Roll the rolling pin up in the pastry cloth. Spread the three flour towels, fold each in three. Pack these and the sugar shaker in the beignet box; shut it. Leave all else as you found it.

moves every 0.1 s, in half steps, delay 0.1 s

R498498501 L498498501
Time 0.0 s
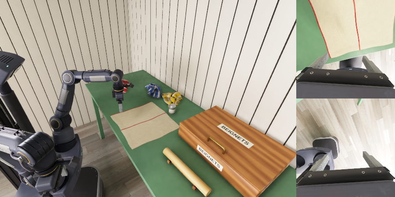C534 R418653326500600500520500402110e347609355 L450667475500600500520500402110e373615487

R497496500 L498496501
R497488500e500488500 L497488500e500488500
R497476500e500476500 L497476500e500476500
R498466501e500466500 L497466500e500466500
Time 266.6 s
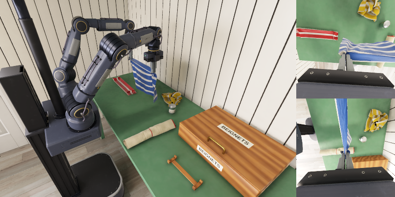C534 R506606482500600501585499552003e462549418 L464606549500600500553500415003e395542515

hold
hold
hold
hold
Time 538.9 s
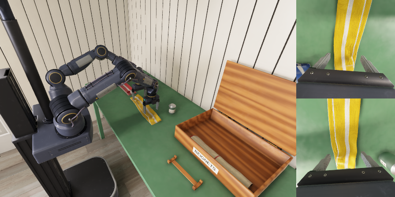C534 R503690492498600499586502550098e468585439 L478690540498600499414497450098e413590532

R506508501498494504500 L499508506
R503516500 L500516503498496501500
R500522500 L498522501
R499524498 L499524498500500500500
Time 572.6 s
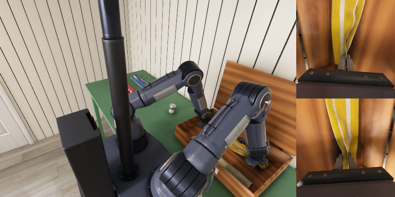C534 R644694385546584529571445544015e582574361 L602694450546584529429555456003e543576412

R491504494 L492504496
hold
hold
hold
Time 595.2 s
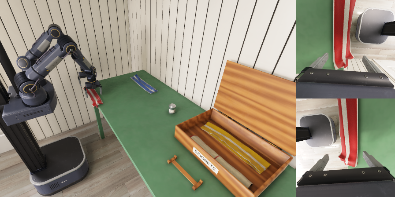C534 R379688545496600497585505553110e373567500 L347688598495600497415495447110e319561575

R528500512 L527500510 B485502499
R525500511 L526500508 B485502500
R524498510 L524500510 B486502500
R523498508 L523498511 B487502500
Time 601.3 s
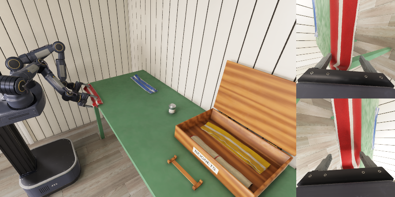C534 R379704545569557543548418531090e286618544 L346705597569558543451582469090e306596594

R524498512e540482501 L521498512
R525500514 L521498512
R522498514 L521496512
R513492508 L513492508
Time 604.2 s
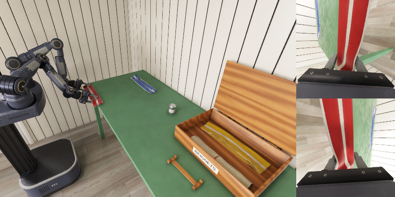C534 R381699546570557543548418531054e292608544 L348699598569558543451582469054e305590593

R495496496502500499493 L498496497502500499495
L498496497
R498496497500500500495 L498496497500500500494
R498496497 L496496498
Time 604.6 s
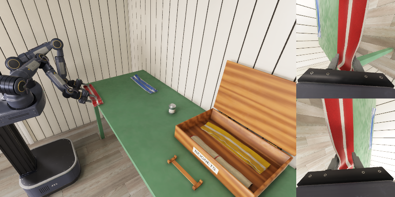C534 R380698546570557544548418530040e291608544 L347698598570557543452582470041e305589593

R498496497500500500495 L498496497500500500495
R496498498 L498496497
R496500498501500502494 L498498497500500500494
L495502496
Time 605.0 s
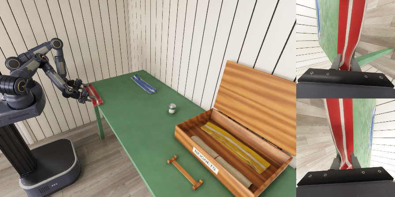C534 R380698546570557543548418531030e291608544 L347698598570557543452582469030e305589593

R496502495500500500494 L495502496500500500494
R496502495 L498502497
R496502495500500500494 L498502497500500500494
R498502497 L498502497
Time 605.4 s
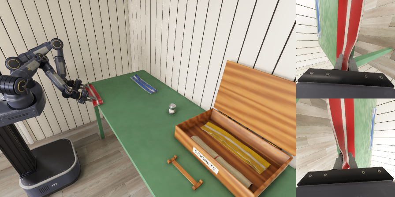C534 R379699545569557544549418531012e291608544 L346699597570557543452582469013e305590593

R498502497500500500496 L496502498500500500496
R496502498 L495502496
R495502496502500499497 L495502496501500502497e500506503
Le498506504
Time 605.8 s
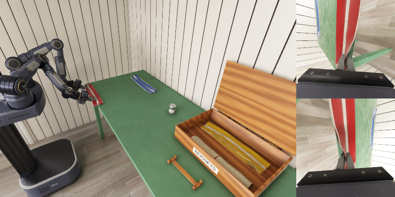C534 R379699545569558543549418531006e290609545 L346699597570557543452582469006e305590593

R498500497500500500500 L498502497500500500500
hold
R499500498500500500497
hold
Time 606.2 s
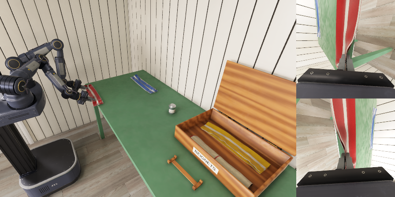C534 R378700545569557544549418530003e290609545 L346699597570557544452582470003e305591594

hold
R502490499498500501500 L500492497500500503500
R503480500498500504500 L502482499498500504500
R504474499498500504500 L503474500498500504500
R504474499498500504500 L503474500498500504500
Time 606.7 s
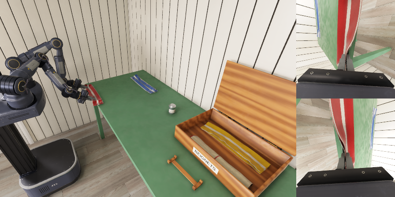C534 R379697545568559543550419531003e291606544 L346697597569559543450581469003e304588593

R503474500498500504500 L504476499498500504500
R504474502498500504500 L504474499498500504500
R507472503496500505500 L507470503496500505500
R508468504495500506500 L509466506496500508500
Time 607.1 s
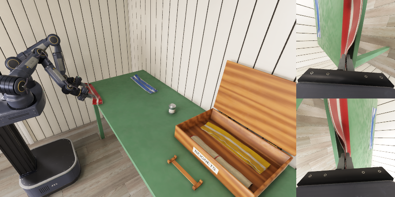C534 R380692546567562542552421533003e293598543 L347692598567562542448579467003e302581592

R510464503496500508500 L509464506496500508500
R510462503496500508500 L508462504496500508500
R508464504496500508500 L508464504494500509500
R509464506496500508500 L510462503494500509500
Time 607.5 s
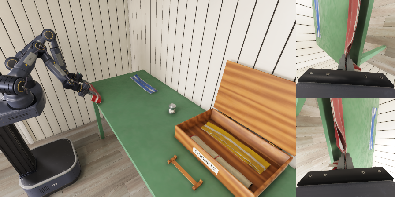C534 R382684547563567540557426536003e298586539 L349684599563567540443574464003e297571589

R508466504496500508500 L508464504496500508500
R508466504494500509500 L509464506495500506500
R509464506494500509500 L509464506496500508500
R510462503495500506500 L510464503496500508500e482468476
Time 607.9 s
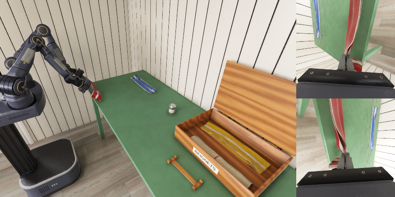C534 R384676548558573537562432539003e305569530 L351676601558573536438569461003e291560584

R520456493496500505500 L518456494496500508500e486466463
R527452486497500507500 L525452487497500507500e496464444
R533448481497500507500 L533448481496500505500e502466424
R532448479496500505500 L534448478496500505500e506470409
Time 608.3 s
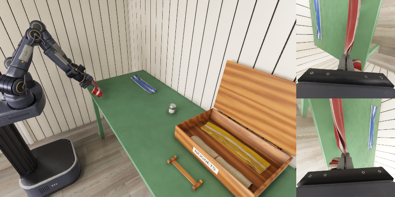C534 R389668547555576535564435540003e311560522 L356668599555576534435565460003e289554577

R530448481496500505500 L530448481497500507500e512476393
R530448481496500505500 L530450481497500507500
R532448479496500505500 L533448481498500504500
R532448482497500507500 L533446481498498504500e522518370
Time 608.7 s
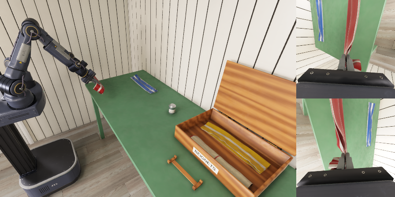C534 R396657543552579532567439542003e323549503 L363657595552580532432561458003e291548554

R530448483497500507500 L532446482496498505500e517524394
R529450482496500505500 L525450484e513526419
R516468488 L515468489500500503500e508516457
Le505506489
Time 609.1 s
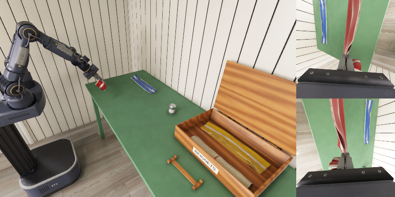C534 R403646539549582531569442543003e333544482 L370646591549581531431558457003e294552530

hold
hold
hold
R497498500
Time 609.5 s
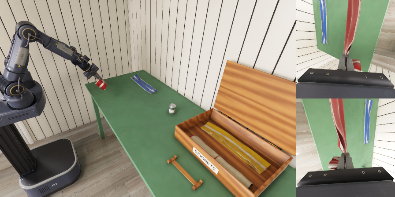C534 R403646539549582531569442544003e334544480 L370646591549582531431558457003e295553529

hold
hold
hold
hold
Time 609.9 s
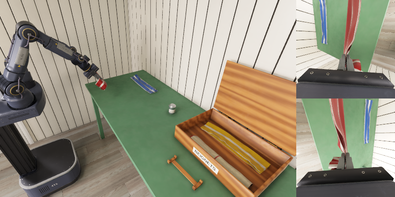C534 R403646539549582531569443544003e334544480 L370646591549582531431558457003e295553529

hold
hold
hold
hold
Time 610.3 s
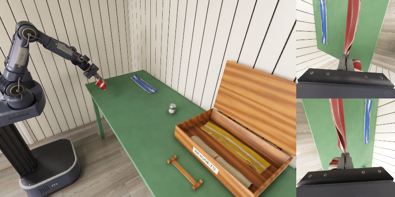C534 R403646539549582531569442544003e334544480 L370646591549582531431558457003e295553529

hold
hold
hold
hold
hold
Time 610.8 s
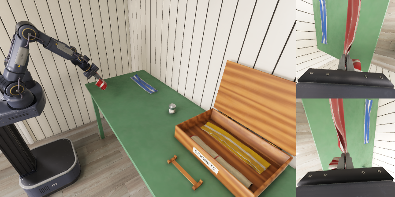C534 R403646539549582531569442544003e334544480 L370646591549582531431558457003e295553529

B501498500
B503494500
B505489500
B507485500
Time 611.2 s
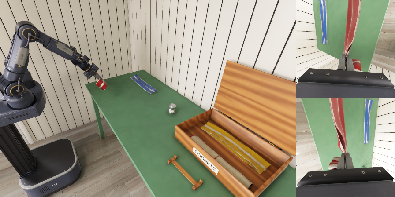C534 R403646539549582531569442544003e335544480 L371646591549582531431558457003e296553528

B508482500
B510478500
B512474500
B514470499
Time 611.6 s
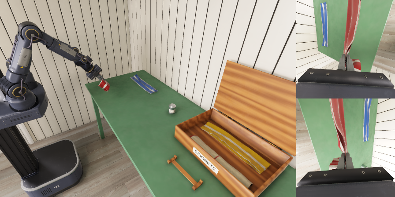C534 R411646534549582530569442544003e342544475 L378646586549582531431558457003e303553523

B516466499
B518462500
B519460500
B521455500
